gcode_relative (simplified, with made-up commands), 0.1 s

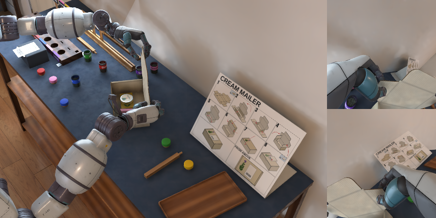R 790 -67 177, 35 81 -47, 91 -41 -1, 14, tips 22 42 153, 30 77 154, 5 76 154. L 856 248 179, 1 -88 -47, -100 -2 0, 16, tips 21 -39 153, 29 -75 154, 6 -76 154. Base. Camera 453 -1179 1324, 24 66 -71, 94 -34 0

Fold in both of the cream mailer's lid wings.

T1 G91 G1 X0.0 Y0.0 Z0.0 A0.0 B0.0 C0.0 S12.2
T1 M100 (thumb) -0.2 -2.1 0.9
T2 G91 G1 X0.0 Y0.0 Z0.0 A0.0 B0.0 C0.0 S12.8
T2 M100 (thumb) -0.4 1.2 0.4
